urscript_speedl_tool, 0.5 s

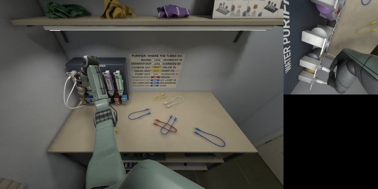R -481 414 613, -94 20 28, 17 98 -12, 0, tips 19 47 128, 25 65 131, 8 53 78, -13 51 70. Base. Head -63 43. Camera 759, 0 68 74, 100 0 0

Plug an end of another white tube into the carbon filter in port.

speedl(in_tool([0.017, 0.001, 0.003, 0.00, 0.00, 0.00]), a=5)
rq_move(255)
set_thumb([0.001, 0.005, -0.004])
set_index([0.002, -0.004, -0.004])
set_middle([0.000, 0.000, 0.002])
set_ring([0.000, 0.000, 0.000])
set_base([0.000, 0.000, 0.002])
set_head([0.00, 0.00])
